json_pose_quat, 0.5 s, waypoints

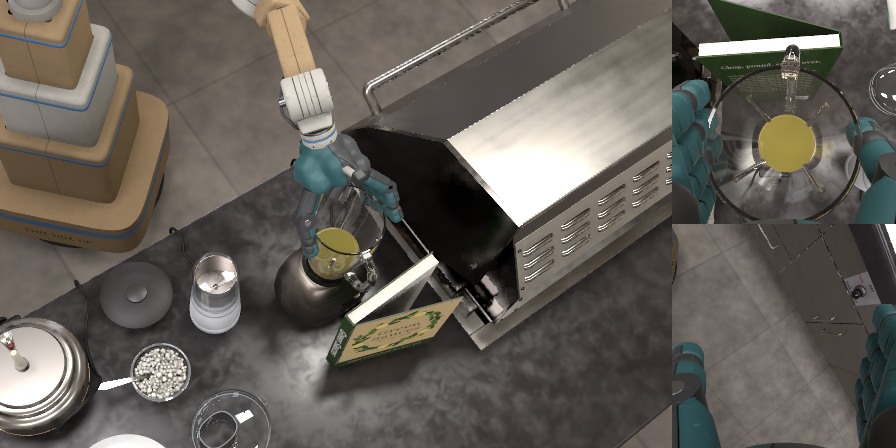R 653 -257 198, 23 40 -89, 93 18 32, 156, tips 0 -96 181, 43 93 184, 14 93 184, -14 93 184, -43 93 184. L 579 801 338, 40 42 -81, 71 -71 -2, 133, tips 0 79 182, 43 -79 184, 14 -79 184, -14 -79 184, -43 -79 184. Camera 1264 707 1739, -44 5 -90, -16 98 13
{"right": {"position": [0.653, -0.257, 0.198], "rotation": [0.033, -0.593, -0.769, -0.237], "gripper": 0.156, "thumb": [0.000, -0.096, 0.181], "index": [0.043, 0.093, 0.184], "middle": [0.014, 0.093, 0.184], "ring": [-0.014, 0.093, 0.184], "little": [-0.043, 0.093, 0.184]}, "left": {"position": [0.579, 0.801, 0.338], "rotation": [0.126, -0.880, -0.362, -0.280], "gripper": 0.133, "thumb": [0.000, 0.079, 0.182], "index": [0.043, -0.079, 0.184], "middle": [0.014, -0.079, 0.184], "ring": [-0.014, -0.079, 0.184], "little": [-0.043, -0.079, 0.184]}}

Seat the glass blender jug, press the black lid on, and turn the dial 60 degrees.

{"right": {"position": [0.653, -0.258, 0.198]}, "left": {"position": [0.578, 0.797, 0.336], "rotation": [0.122, -0.880, -0.363, -0.280], "gripper": 0.118, "thumb": [0.000, 0.063, 0.185], "index": [0.043, -0.071, 0.186], "middle": [0.014, -0.070, 0.186], "ring": [-0.014, -0.070, 0.186], "little": [-0.043, -0.071, 0.186]}}
